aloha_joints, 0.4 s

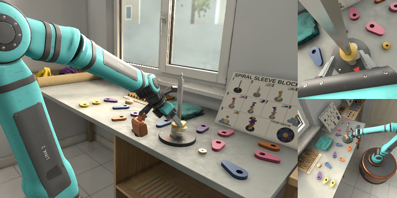R joints -9 -19 135 -30 29 -136, 560 23 86, 63 -15 -76, -23 -97 0, 73. Base. Camera -186 -596 467, 66 70 -28, 73 -68 3
[-0.156, -0.332, 2.356, -0.528, 0.511, -2.366, 0.66, 0.000, 0.000, 0.000]

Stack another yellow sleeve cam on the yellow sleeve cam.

[-0.465, -0.307, 2.278, -0.705, 0.861, -1.836, 0.66, 0.000, 0.000, 0.000]
